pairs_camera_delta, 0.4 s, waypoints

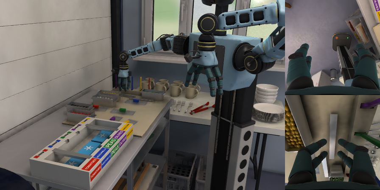R -124 -46 1871, -1 95 31, 32 -29 90, 26, tips 18 -21 131, 19 21 131, -19 21 131, -19 -21 131. L 216 -28 978, -1 95 32, -53 -27 80, 112, tips 19 66 131, 19 -66 131, -19 -66 131, -19 66 131. Base. Camera 619, 1 -95 -32

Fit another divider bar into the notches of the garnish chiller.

R: position x=+0 y=+45 z=+15 rotation rx=+0.0 ry=+2.7 rz=+0.9 grip=-1 thumb thumb_x=+0 thumb_y=+0 thumb_z=+0 index index_x=+0 index_y=+0 index_z=+0 middle middle_x=+0 middle_y=+1 middle_z=+0 ring ring_x=+0 ring_y=+0 ring_z=+0 | L: position x=+0 y=+0 z=+0 | base forward=+0 left=+0 turn_left=+0.0
